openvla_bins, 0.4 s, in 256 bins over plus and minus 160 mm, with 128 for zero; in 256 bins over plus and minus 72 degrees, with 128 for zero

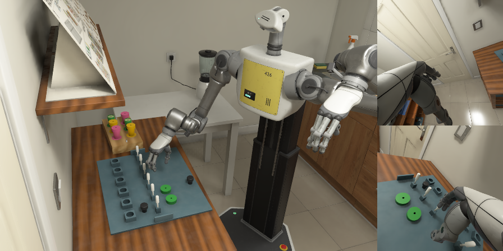R -132 183 1540, -3 87 49, -73 31 -60, 61, tips 12 12 134, 25 89 135, 7 89 135, -11 44 71. L 376 33 921, -2 87 50, 73 -33 60, 104, tips 9 10 133, 25 -112 135, 7 -113 135, -11 -113 131. Base. Camera 1901, 2 -87 -49

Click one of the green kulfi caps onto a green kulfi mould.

148 182 116 128 131 129 150 128 128 128 128 128 128 128 128 128 128 128 128 128 128 128 128 128 128 255 128 128 128 128 128 128 128 128 128 128 128 128 128 128 128
